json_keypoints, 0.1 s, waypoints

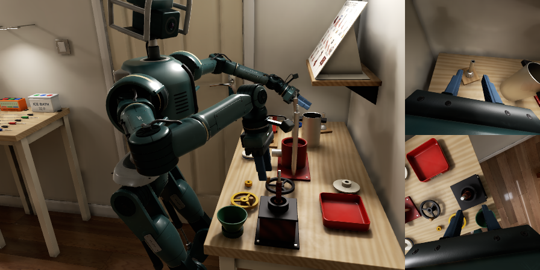R 413 -250 201, 18 -2 -98, -19 -98 -1, 43. L 567 569 126, 83 -17 -53, -20 -98 0, 44. Base. Camera 456 -1024 633, -24 89 -38, 97 24 -6
{"right": {"points": [391.6, -247.7, 318.7, 418.7, -219.4, 201.0, 406.9, -281.6, 200.3]}, "left": {"points": [467.0, 588.7, 189.5, 560.7, 537.3, 126.2, 573.5, 599.8, 126.4]}, "base": [0.0, 0.0, 0.000]}

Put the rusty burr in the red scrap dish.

{"right": {"points": [418.0, -242.7, 331.8, 452.4, -220.2, 215.8, 443.6, -273.8, 215.5]}, "left": {"points": [466.6, 587.8, 189.8, 560.2, 536.9, 125.9, 572.8, 599.5, 126.5]}, "base": [0.1, -0.1, 0.000]}
